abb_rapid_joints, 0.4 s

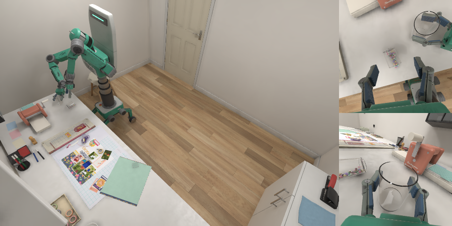R joints 74 31 69 108 -39 34 115, 534 11 809, 63 75 -17, 77 -64 0, 64. L joints 149 -9 29 127 -90 -20 108, 439 112 886, 42 2 -91, -9 -99 -7, 82. Torso joints 235. Base. Camera 700 1708 2104, -52 -44 -73, -70 71 7
T_ROB_R: MoveAbsJ [74.1,31.4,69.5,107.8,-38.8,34.3,115.0], vmax, fine, tool0;
T_ROB_R: g_MoveTo 63.6;
T_ROB_L: MoveAbsJ [149.4,-8.7,28.7,126.6,-89.9,-20.0,107.7], vmax, fine, tool0;
T_ROB_L: g_MoveTo 81.5;
Set_torso [234.9];
Set_base [0.0,0.0,0.0];

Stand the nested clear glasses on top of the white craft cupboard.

T_ROB_R: MoveAbsJ [74.2,31.4,69.4,107.8,-38.7,34.3,115.0], vmax, fine, tool0;
T_ROB_R: g_MoveTo 50.4;
T_ROB_L: MoveAbsJ [136.6,-5.8,31.7,132.1,-123.1,-42.1,151.1], vmax, fine, tool0;
T_ROB_L: g_MoveTo 84.5;
Set_base [-0.2,0.2,0.0];
